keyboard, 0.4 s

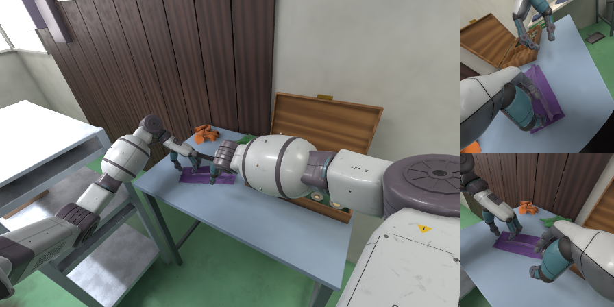R -108 590 622, -37 93 8, 21 0 98, 34, tips 21 31 153, 30 85 154, 6 85 154. L -253 657 753, 1 100 0, -99 1 11, 44, tips 21 -26 153, 30 -90 155, 6 -90 154. Base. Camera 1554, -5 61 79, 100 8 0

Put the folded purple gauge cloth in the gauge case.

L> f2 s1
